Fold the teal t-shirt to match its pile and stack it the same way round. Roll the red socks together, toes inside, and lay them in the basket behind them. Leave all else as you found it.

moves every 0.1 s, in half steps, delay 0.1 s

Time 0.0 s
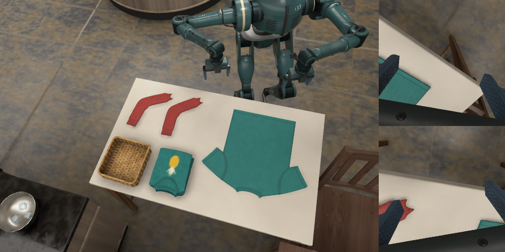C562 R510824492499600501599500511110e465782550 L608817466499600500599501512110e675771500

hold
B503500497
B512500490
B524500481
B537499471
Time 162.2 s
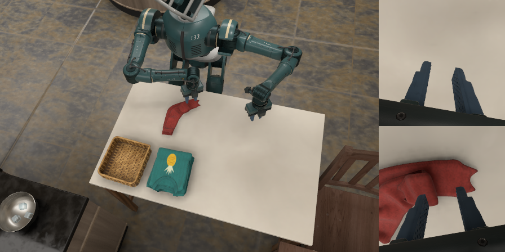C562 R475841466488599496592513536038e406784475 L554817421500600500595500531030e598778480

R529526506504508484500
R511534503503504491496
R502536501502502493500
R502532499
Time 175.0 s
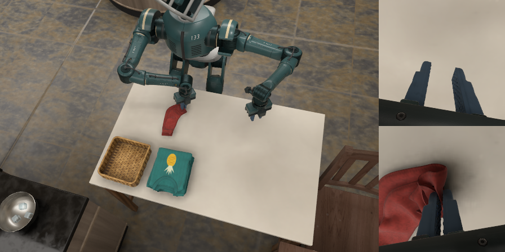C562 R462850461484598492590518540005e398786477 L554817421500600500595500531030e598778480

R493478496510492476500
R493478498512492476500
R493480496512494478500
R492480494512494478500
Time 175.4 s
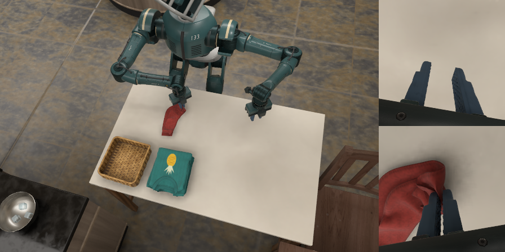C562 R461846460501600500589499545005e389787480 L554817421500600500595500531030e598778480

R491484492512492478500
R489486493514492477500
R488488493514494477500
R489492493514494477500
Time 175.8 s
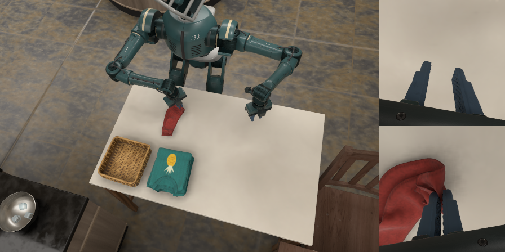C562 R458842459519597511584478549005e380791486 L554817421500600500595500531030e598778480

R489494493512494478500e478514517
R489496493512492478500e480514516
R487500491514492477500
R487502491514494477500
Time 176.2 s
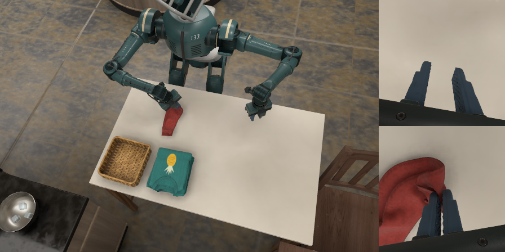C562 R456841457534591522576459550005e376795489 L554817421500600500595500531030e598778480

R488504493515494479500
R489506493515492479500
R492510494515492479500
R492512494515494479500
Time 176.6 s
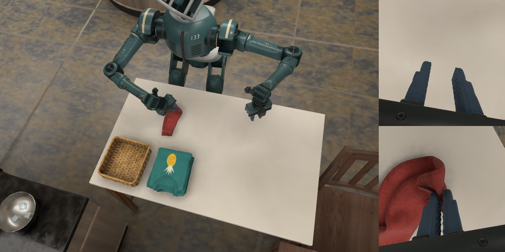C562 R453843456547582534566442548005e375800491 L554817421500600500595500531030e598778481

R492514494517494480500
R494516495517492480500
R495518497517492480500
R495516497513494481500
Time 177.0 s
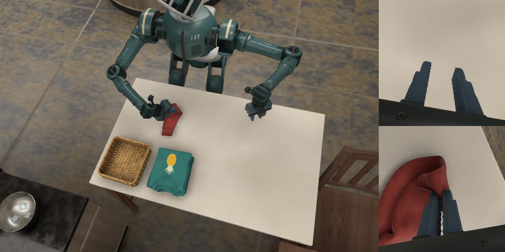C562 R452846455556569546554427543005e378806491 L554817421500600500595500531030e598778481

R498510499509496487500
hold
hold
hold
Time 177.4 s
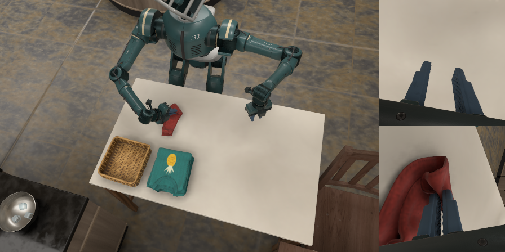C562 R452847455559564549548423541005e380808491 L554817421500600500595500531030e598778480

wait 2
R497500497500498500500
R494500493500496500500
R494502493
R494506493
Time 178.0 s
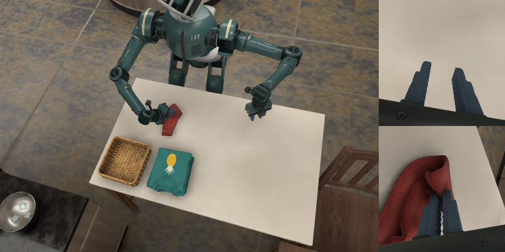C562 R451847454558564550548423542005e380808491 L554817421500600500595500531030e598778481

hold
hold
hold
R500496500501500502510
R501492502
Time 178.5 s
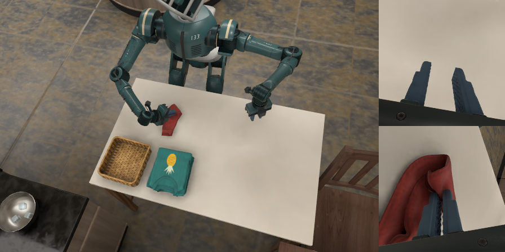C562 R450848453558564550548423542005e381808490 L554817421500600500595500531030e598778480

R500492500500500500500
R497492497
R491492492
R486490489
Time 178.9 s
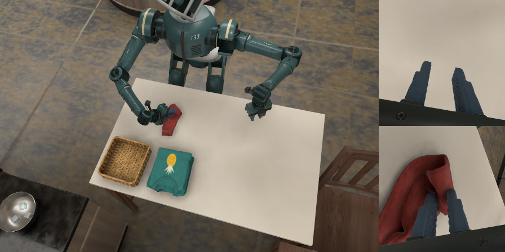C562 R450846453558564550548423542015e380807490 L554817421500600500595500531030e598778480

R481486485495500504500
R480482483490500509500
R483476484488500516500
R486474488485500519500e488462495
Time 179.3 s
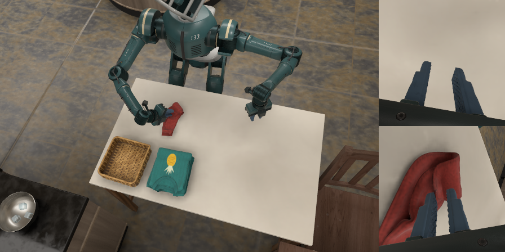C562 R446843450556567548550426545015e380804489 L554817421500600500595500531030e598778481

R491480492489500512500e491472497
Re496488499
hold
hold
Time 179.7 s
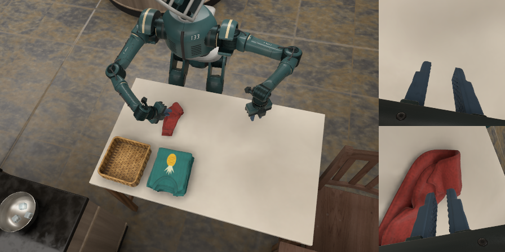C562 R445839448550575543556434549015e378799489 L554817421500600500595500531030e598778480

R502490501489496512533
R505480503480494525500
R509478508475494528500
R512484511474498526500
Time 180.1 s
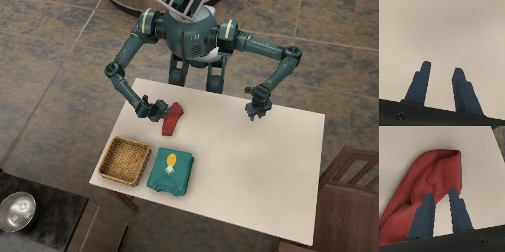C562 R445837448542582538560443555025e378796488 L554817421500600500595500531030e598778480

R514492512474500526500
R515496514475500528500
R515500514475500528500
R514502512474500526500
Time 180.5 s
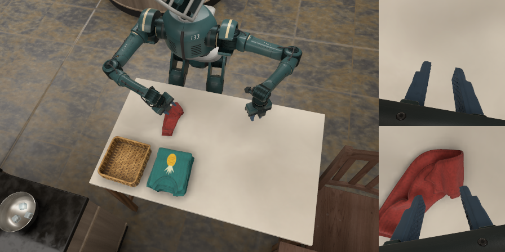C562 R448835451521596520570471565048e378788487 L554817421500600500595500531030e598778480

R512504513473500527500
R512506511474500526500
R511508509475500528500
R509508508475500528500e532472480
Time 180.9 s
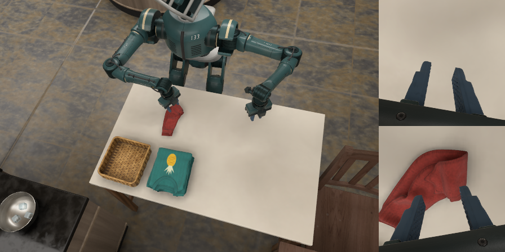C562 R451836454504600503573495568048e381784485 L554817421500600500595500531030e598778480

R507506508478500525500e531472485
R506506507481500520500 Le498496501
R503504503489500512500
hold
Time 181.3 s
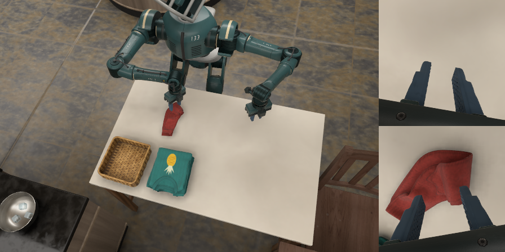C562 R452837455485598485571521567048e388777481 L554817421500600500595500531030e598777481

hold
hold
R507516508497504505508
R513532517492508509500
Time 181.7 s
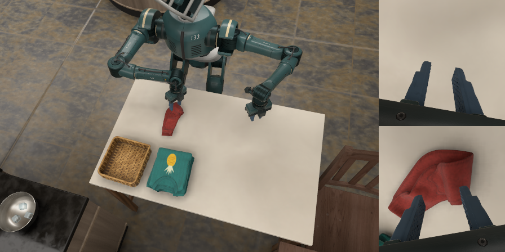C562 R452837455484598485571522567048e388777481 L554817421500600500595500531030e598777481

R513538517490506509500
R509536510493502506500
R506534505497500505500
R502528501
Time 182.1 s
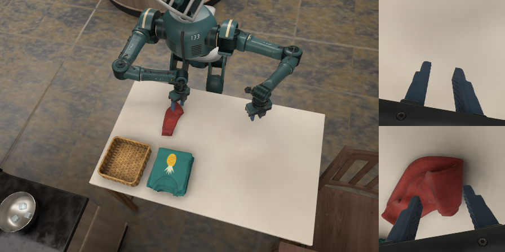C562 R455845458478595480572530563056e393780479 L554817421500600500595500531030e598777481

R500522500500500500500
R500514500
hold
R500502500
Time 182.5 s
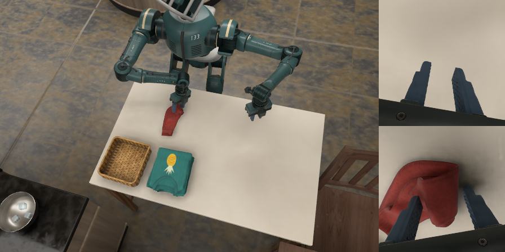C562 R455849458477595480572531562056e394783478 L554817421500600500595500531030e598777481

hold
hold
R500500500500500500496
hold
R500500500500500500496
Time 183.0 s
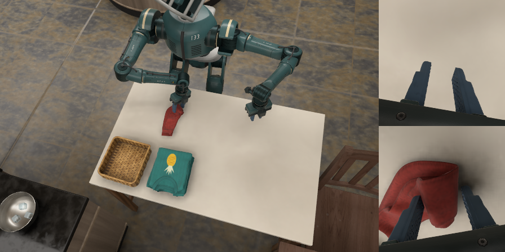C562 R455850458477595480572530562052e394783478 L554817421500600500595500531030e598777481

hold
R500500500500500500496
hold
R500500500500500500496
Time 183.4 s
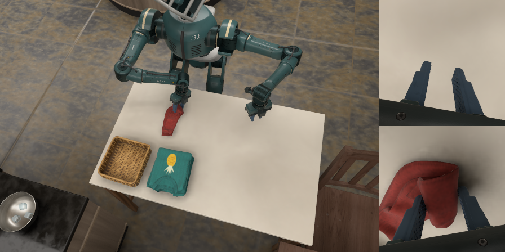C562 R455850458477595480572530562044e394783478 L554817421500600500595500531030e598777481

hold
R500500500500500500496
hold
R500500500500500500496
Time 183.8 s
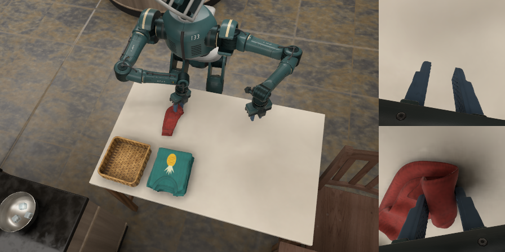C562 R455850458477595480572530562036e394783478 L554817421500600500595500531030e598777481

hold
R500500500500500500496
hold
R500500500500500500496
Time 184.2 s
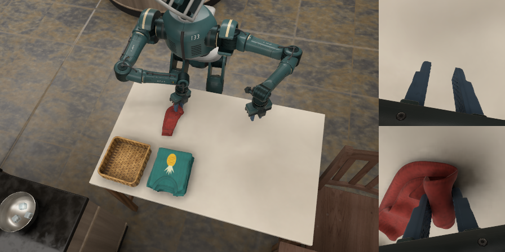C562 R455850458477595480572530562028e394783478 L554817421500600500595500531030e598777481

hold
R500500500500500500496
hold
R500500500500500500496
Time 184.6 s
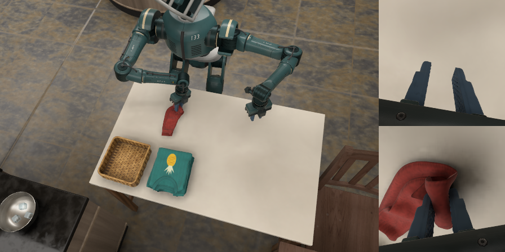C562 R455850458477595480572530562020e394783478 L554817421500600500595500531030e598777481

hold
R500500500500500500496
hold
R500500500500500500497
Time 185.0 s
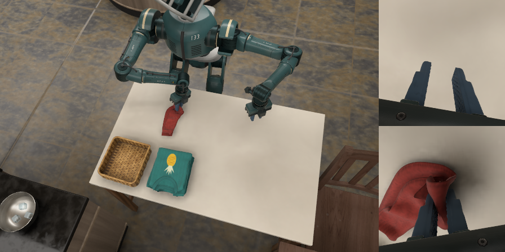C562 R455850458477595480572530562013e394783478 L554817421500600500595500531030e598777481

hold
R500500500500500500497
hold
hold
hold
R500500500500500500497
R500500500500500500506
R500500500500500500506
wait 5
R499488498507496489500
